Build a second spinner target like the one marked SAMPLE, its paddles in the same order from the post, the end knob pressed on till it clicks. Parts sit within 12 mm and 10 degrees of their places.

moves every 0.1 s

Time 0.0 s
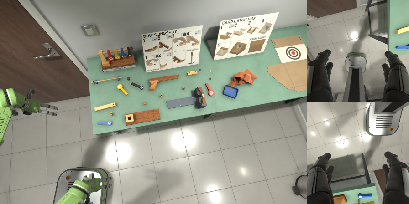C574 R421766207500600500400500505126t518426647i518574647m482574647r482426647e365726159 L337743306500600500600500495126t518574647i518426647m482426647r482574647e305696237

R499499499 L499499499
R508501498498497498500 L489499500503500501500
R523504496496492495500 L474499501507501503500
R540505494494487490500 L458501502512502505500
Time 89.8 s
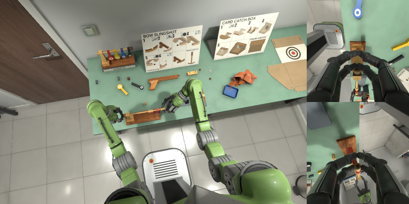C574 R521767315442572462517465408000t518492646i518505646m482513646r482485646e572725263 L447763302527596505482500598000t519506646i518493646m482492646r482505646e467718233

R490499497
R487499497
R484498496
R482498496
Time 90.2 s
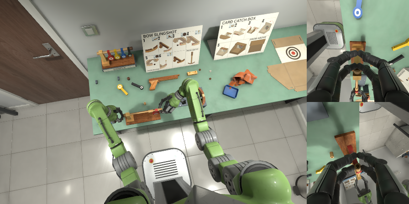C574 R515766314442572462517465408000t518492646i518505646m482513646r482485646e570726263 L447763302526596505482500598000t519506646i518493646m482492646r482504646e467718233

R481499495
R480499495
R481498495
R483498496
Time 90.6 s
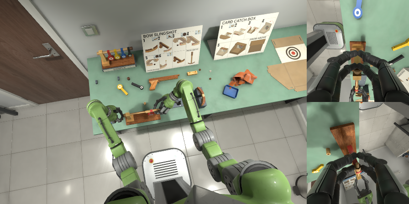C574 R508766313442572462517465408000t518492646i518505646m482513646r482485646e567726263 L447763302527596505482500598000t519506646i518493646m482492646r482504646e467718233

R485498496
R488499497
R493499498
hold
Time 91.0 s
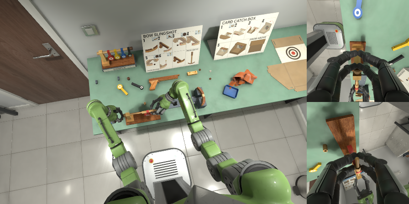C574 R502766312442572462517465408000t518492646i518505646m482513646r482485646e565725263 L447763302527596505482500598000t519506646i518493646m482492646r482504646e467718233

hold
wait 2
Rt500501500i500498499m500496499r500504499
R501499499500500499500t500495500i500505500m500500499r500500499
Rt500490500i500513500m500505500r500496500
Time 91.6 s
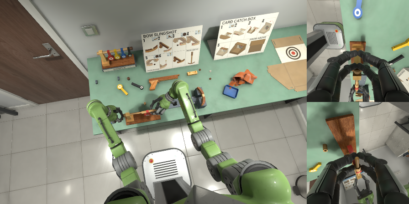C574 R502766312442572462517465408000t518491646i518505646m482513646r482485647e565725263 L447763302527596505482500598000t519506646i518493646m482492646r482504646e467718233

Rt500489500i500515500m500506500r500495500
Ri500511501m500506501
hold
hold
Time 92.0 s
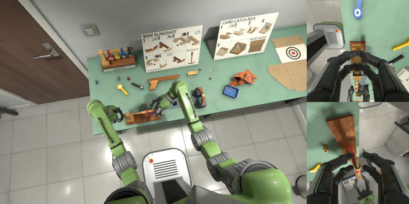C574 R502766312442572462517465408024t518480646i518520647m482520647r482480647e565725263 L447763302527596505482500598000t519506646i518493646m482492646r482504646e467718233

hold
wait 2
R508493502t500497500i500503500m500503500r500497500 L492494497
R517487507500501500500 L485489496
R525481513500503498500 L487490497
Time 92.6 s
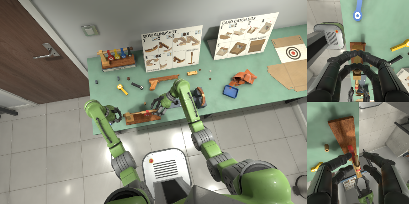C574 R505763313442572462516465408028t518478646i518522647m482522647r482478647e566725264 L443761302527596505482500598000t519506646i518493646m482492646r482504646e466717234

R529480518499506496500
R532483524498511492500
R534492528496515488500
R535505531496520484500
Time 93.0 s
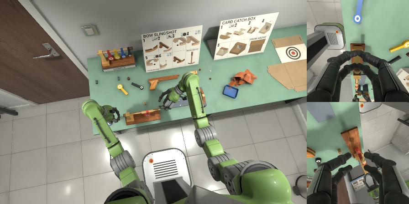C574 R517758323445577468499462408030t518477646i518523647m482523647r482477647e569720268 L442760302527596505482500598000t519506646i518493646m482492646r482504646e465716234

R534516531496522482500 L501499499
R530527528497522482500 Lr500497499
R526533524498520484500
R522534518500517487500 Li500504498r500497498
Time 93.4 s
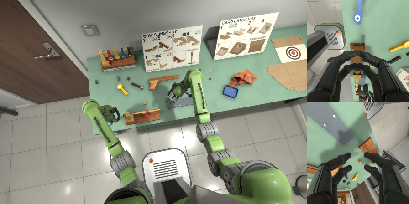C574 R529766334455586477467461414030t518477646i518523647m482523647r482477647e571719273 L442760302526596505482500598000t519506646i518493646m482492646r482505646e465716234

R517528512501512490500
R510517506501507494500
hold
hold
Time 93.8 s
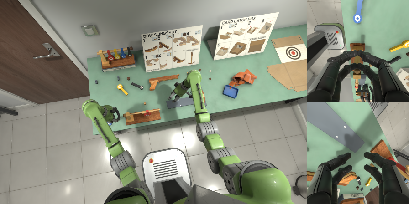C574 R535776339463591483450465421030t518477646i518523647m482523647r482477647e571721273 L442760302526596505482500598000t519506646i518493646m482492646r482505646e465716234

hold
hold
hold
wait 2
B501502501
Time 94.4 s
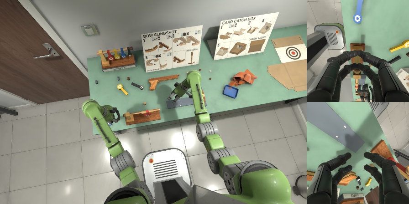C574 R535776339463591484450465421030t518477646i518523647m482523647r482477647e571721273 L442760302527596505482500598000t519506646i518493646m482492646r482505646e465716234

B503509506
Li500503499 B506520512
R497499499 B509531519
B512540524
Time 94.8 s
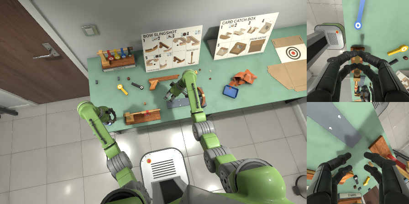C574 R528776340462591483452465420030t518477646i518523647m482523647r482477647e562721275 L436759300526597505480500598000t519506646i518493646m482492646r482505646e457716233

B515548529
B516555533
B517560537
B517562538
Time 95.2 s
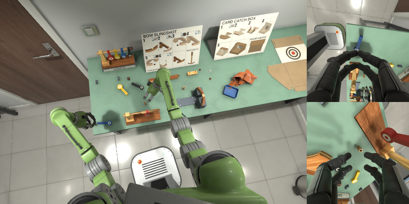C574 R487776340465591479460465415030t518477646i518523647m482523647r482477647e532721279 L400760292526596508470500595000t519506646i518493646m482492646r482505646e432716228

B518563538
B517561537
B516558536
B515552533
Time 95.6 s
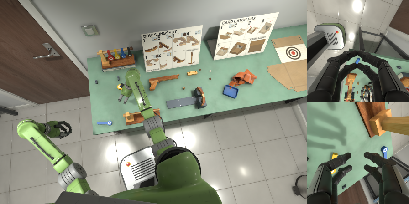C574 R451776337467591476468465412030t518477646i518523647m482523647r482477647e498721280 L369760280525596510461500592000t519506646i518493646m482492646r482505646e403716218

B513545528
B511537523
Lr500496499 B508528517
B505517510
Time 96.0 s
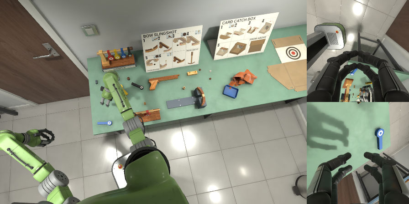C574 R420776331470592474475466409030t518477646i518523647m482523647r482477647e475721278 L343760268524596512454500589000t519506646i518493646m482492646r482505646e386716210

hold
hold
hold
hold
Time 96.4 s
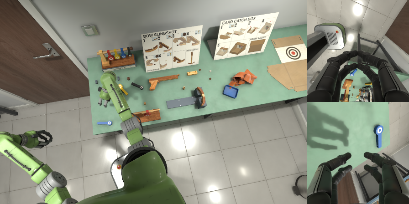C574 R419775330469591473476465409030t518477646i518523647m482523647r482477647e473721278 L342760267524596512454500589000t519506646i518493646m482492646r482504646e384716210

hold
Li500504499
hold
hold
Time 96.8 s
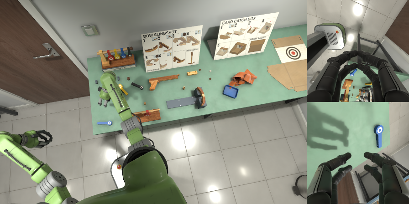C574 R418776330469591473476465409030t518477646i518523647m482523647r482477647e473721278 L341760267524596512454500589000t519506646i518493646m482492646r482504646e384716210

hold
hold
R510501510502506496500
R519503521503512491500
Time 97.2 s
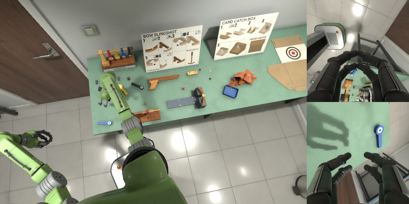C574 R420776332470592475473467410030t518477646i518523647m482523647r482477647e473721278 L342760267524596512454500589000t519506646i518493646m482492646r482504646e384716210

R528505531505517487500
R533506536506520485500
R537508538508521484500
R539512536509519484500
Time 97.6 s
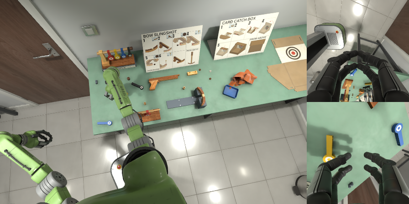C574 R430778344482597486448478417030t518477646i518523647m482523647r482477647e474718283 L341760267524596512454500589000t519506646i518493646m482492646r482504646e384716210

R535517530508516486500
R528520524507512490500 Lr500497498
R519521515505508493500
R511519507504504496500
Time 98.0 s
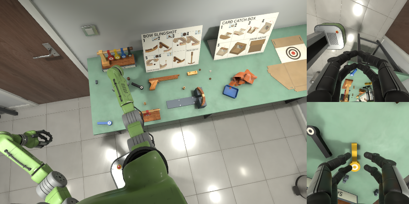C574 R444787357498600498430497429030t518477646i518523647m482523647r482477647e475717287 L342760267524596512454500589000t519506646i518493646m482492646r482505646e384716210

R505512502503502498500
hold
hold
hold
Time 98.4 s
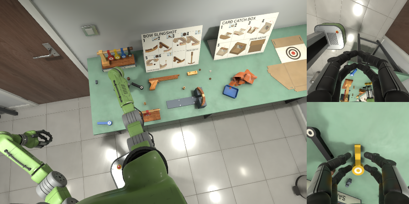C574 R446790358500600500428500430030t518477646i518523647m482523647r482477647e475718287 L342760267524596512454500589000t519506646i518493646m482492646r482505646e384716210

R500506500
R499512501
R499515501
R499513500500500500500
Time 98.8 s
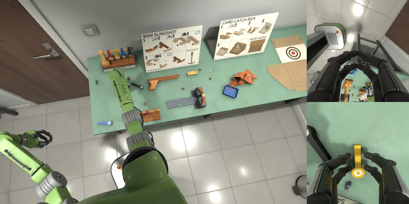C574 R445794359500600500428500430030t518477646i518523647m482523647r482477647e474717288 L342760267524596512454500589000t519506646i518493646m482492646r482505646e384716210

R500508499
hold
hold
hold
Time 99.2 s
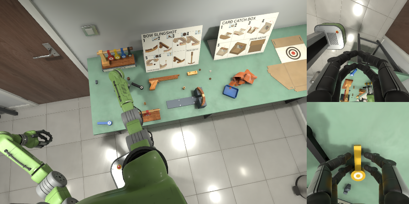C574 R445796359500600500428500430030t518477646i518523647m482523647r482477647e474717289 L342760267524596512454500589000t519506646i518493646m482492646r482505646e384716210

Li500503498
Rt500504500i500494500m500494500r500505500
hold
Rt500504500m500494499r500505500 Lr500496499
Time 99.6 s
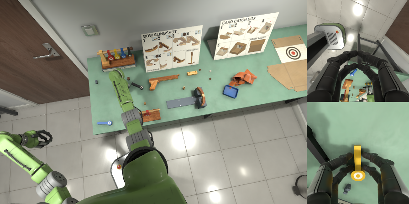C574 R445796359500600500428500430022t518480646i518518647m482519647r482481647e474717289 L342760267524596512454500589000t519506646i518493646m482492646r482505646e384716210

Rt500504500i500494499m500494499r500505500
Rt500504500i500494500m500494500r500505500
Rt500504500r500505500
Rt500504500i500495500m500495500r500505500
Rt500503498i500494497m500494497r500507497
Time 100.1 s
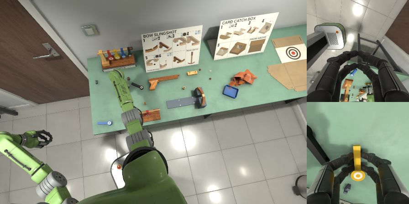C574 R445796359500600500428500430013t518484647i518514647m482514647r482485647e474717289 L342760267524596512454500589000t519506646i518493646m482492646r482504646e384716210

Rt500510495i500484492m500484492r500516492
Rt500516492i500475487m500476487r500525487
Rt500517492i500476487m500475487r500525487
hold
Rt500516493m500476488
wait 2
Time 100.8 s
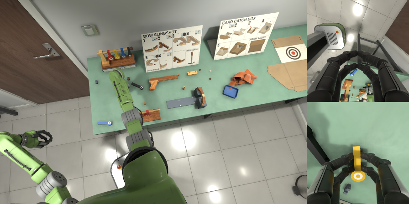C574 R445796359500600500428500430010t518485645i518511646m482512646r482486646e474717289 L342760267524596512454500589000t519506646i518493646m482492646r482504646e384716210

R501491499 L516500504500501500500i500504499
R502481499e500500500 L533500510500502500500e516498497
R507471499500504502500e505504496 L549500516500503500500
R514466499499509504500e510505495 L557500519500504500500
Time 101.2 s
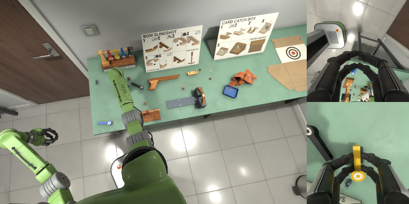C574 R446790359499600500427499431010t518485645i518511646m482512646r482486646e475718287 L352760271524596512456500590000t519506646i518493646m482492646r482504646e389716208

R526465499499517506500 L562500520500506500500
R536466499498524509500 L564500521500507500500
R548472497496532512500 L564500522500507500500
R556477496495538514500 L564501522500507500500r500497498
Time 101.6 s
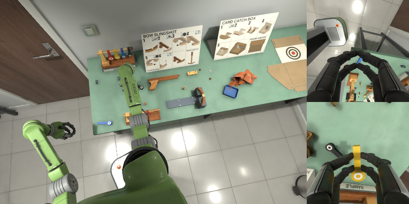C574 R456778358489599500413491452010t518485645i518511646m482512646r482486646e484721283 L375760279524597509463500593000t519506646i518493646m482492646r482504646e398717208

R559484494493542515500 L564501522501507499500
R559488491493543515500 L564501521501507499500
R558492487492544515500 L564501521500506499500
R555494484492543515500 L563500521500506500500
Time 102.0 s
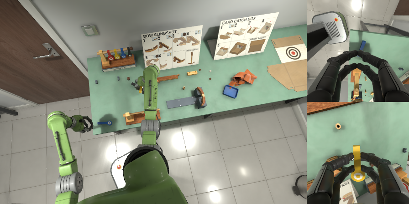C574 R479772356470595504405470509010t518485645i518511646m482512646r482486646e498724276 L401761288524597507472500596000t519506646i518493646m482492646r482505646e404717211

R551495482491543515500 L563500520501505499500
R548495481491543515500 L563500520501505499500
R545496479491543516500 L561501518501504499500
R541497478492542517500 L555500516501503499500
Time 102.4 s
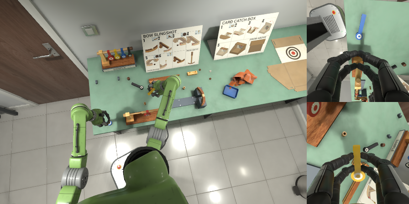C574 R502769349454587518443456569010t518485645i518511646m482512646r482486646e506726265 L430762298524597505480500598000t519506646i518493646m482492646r482505646e410716219

R538497477492542517500 L544500512
R534496476492541517500 L532499509
R531496474493540518500 L517500504
R527496473494540519500 L506499501
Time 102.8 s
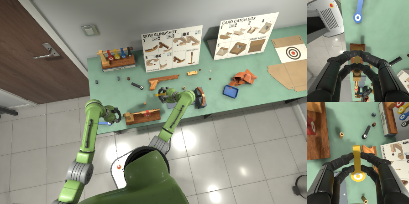C574 R517768340450578538504458591010t518485645i518511646m482512646r482486646e506728252 L444762302525597505481500598000t519506646i518493646m482492646r482505646e415715224

R524496472494540520500
R520497472495539521500
R516499471497539521500 L499499499500501500500
R512501469498538521500 Lr500496499
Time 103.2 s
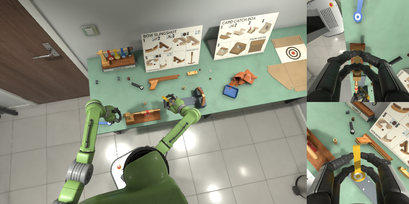C574 R526767330456567560562474574010t518485645i518511646m482512646r482486646e498729238 L444762302525597505481500598000t519506646i518493646m482492646r482505646e415715224

R507504467499537521500 L499499499500500500500
R500507465500536520500
R492509467501531517500
R486509471502525514500
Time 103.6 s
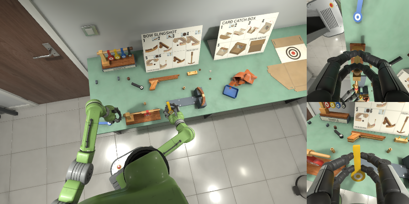C574 R528768318471559576592495539010t518485645i518511646m482512646r482486646e481728225 L444762302525597505481500598000t519506646i518493646m482492646r482504646e415715224

R483507478502517509500
R483505485501510505500
R489502492
hold
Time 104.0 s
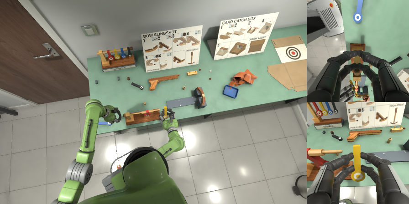C574 R522771311482554582598506518010t518485645i518511646m482512646r482486646e469724218 L444762302525597505481500598000t519506646i518493646m482492646r482504646e415715224

hold
hold
hold
hold
R499499499 L499500498
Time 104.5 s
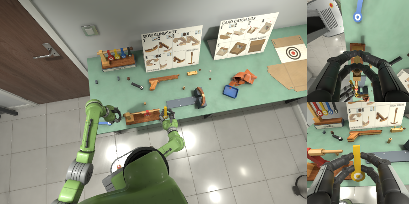C574 R522771311482554582598506518010t518485645i518511646m482512646r482486646e469724218 L444762302525597505481500598000t519506646i518493646m482492646r482504646e415715224

R498500499
L499499498
R500499498
hold
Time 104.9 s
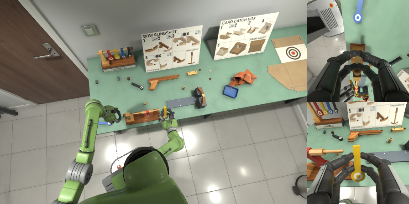C574 R521771311482554582598506518010t518485645i518511646m482512646r482486646e469724218 L443762302525597505481500598000t519506646i518493646m482492646r482504646e415715224

hold
R496499498 L503501499
R493499496 L506501499
R491500495500501500500 L507501499
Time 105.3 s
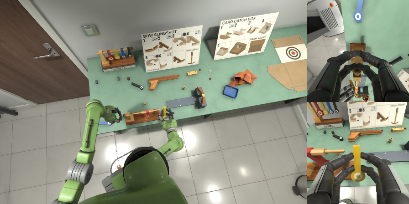C574 R520771310482554582598506518010t518485645i518511646m482512646r482486646e468724217 L445762302525597505481500598000t519506646i518493646m482492646r482504646e415715224

R490499495e492499492 L506501499
R491499496 L504501499
R492499496
R491499497
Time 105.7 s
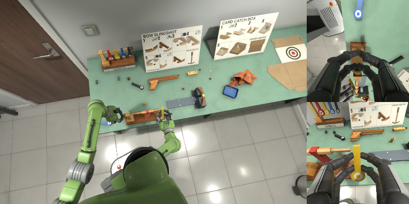C574 R517771309483555582598506517010t518485645i518511646m482512646r482486646e465723214 L446763302525597505481500598000t519506646i518493646m482492646r482504646e416716225

R490500497
R488499497
R487499496
R487499496 L501499499
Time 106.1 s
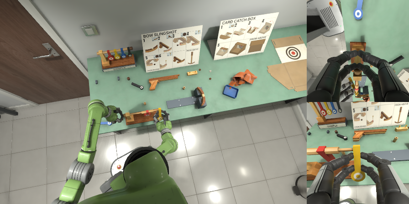C574 R512771308483555582598506517010t518485645i518511646m482512646r482486646e463721210 L446763302525597505481500598000t519506646i518493646m482492646r482504646e416716225

R488499497 L502499499i500503499
R492499498
R497499498
Li500503498r500497498
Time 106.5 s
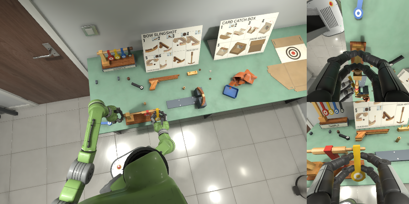C574 R509771307483554582598506517010t518485645i518511646m482512646r482486646e463719207 L447763302525597505481500598000t519506646i518493646m482492646r482504646e416716225

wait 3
Rt500508497i500488495m500487495r500513495
Rt500499500i500499500m500499500r500501500
Ri500501500m500501500r500499500
Rt500499500i500501500m500501500r500499500
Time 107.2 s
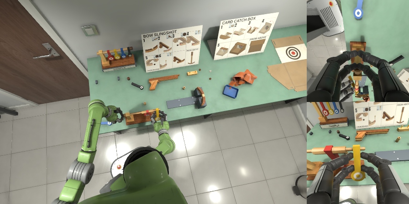C574 R509771307483554582598506517014t518483646i518513646m482514646r482484647e463719207 L447763302525597505481500598000t519506646i518492646m482492646r482505646e416716225

Rt500499500i500502500m500502500r500499500
Rt500498500i500502500m500502500r500498500
Rt500497499i500503499m500503499r500497499
Rt500498500i500504500m500504500 Li500504499
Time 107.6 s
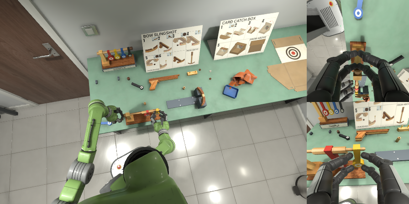C574 R509771307483554582598506517018t518481646i518515646m482516646r482483646e463719207 L447763302525597505481500598000t519506646i518492646m482492646r482505646e416716225

Ri500505500m500504500r500497500
Rt500499501
hold
Ri500502500m500502500
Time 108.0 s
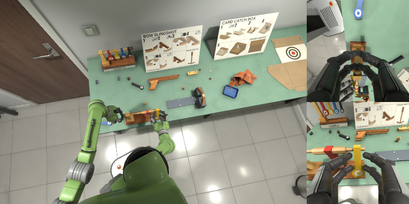C574 R509771307483554582598506517024t518480646i518520646m482520646r482480646e463719207 L447763302525597505481500598000t519506646i518493646m482492646r482505646e416716225

hold
hold
hold
Rt500497500i500502500m500502500r500497500 L493496502
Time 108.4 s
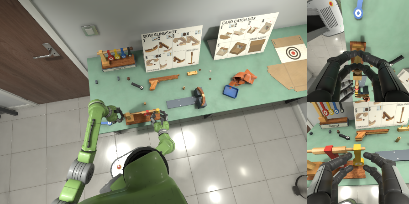C574 R509771307483554582598506517026t518480646i518521646m482521646r482480646e463719207 L447763302525597505481500598000t519506646i518493646m482492646r482505646e416716225

R501499498 L484492506
R504494491500500501500 L478491515
R509489485499500502500 L476493524
R519489486497500505500 L478496531
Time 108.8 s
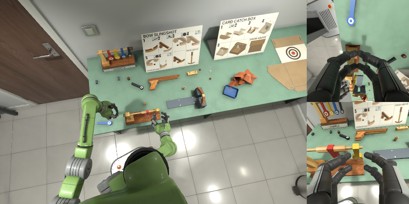C574 R511768303482555582598508517030t518477646i518523646m482523646r482477646e459719210 L438760310525597505481500598000t519506646i518493646m482492646r482505646e414713230

R531494493494501508500 L482499531
R543503506491503510500 L490500520
R551510520489505511500 L498499507
R551514532489507508500
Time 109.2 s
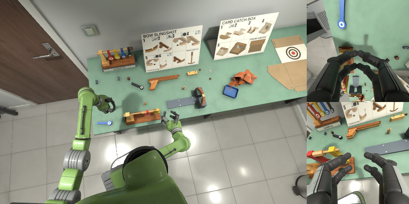C574 R525770307477561576597521512030t518477646i518523646m482523646r482477646e472725223 L434760317526597504481501598000t519506646i518493646m482492646r482505646e412710238

R547514539491509504500
R541512546493510499500
R536509552495511496500 L498500499r500496499
R531505556497512494500
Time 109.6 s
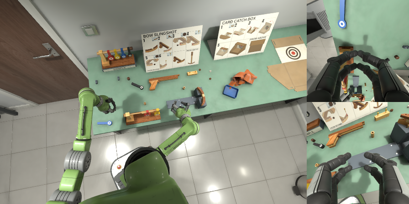C574 R545776328487568572597524495030t518477646i518523646m482523646r482477646e492729232 L434760317525597505481500598000t519506646i518493646m482492646r482505646e412710238

R527503558500513492500
R524502559502514489500
R522502558504514487500
R518505551505513487500
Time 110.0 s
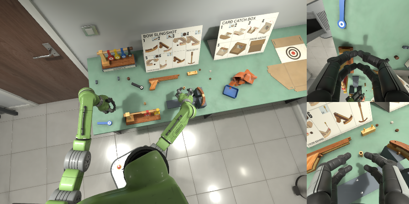C574 R556777353510567574597511478031t518477646i518523646m482523646r482477646e502730243 L434760317525597505481500598000t519506646i518493646m482492646r482504646e412710237

R514511543505511488500
R509515529503508490500
R505515517502505493500
R502510506502503496500
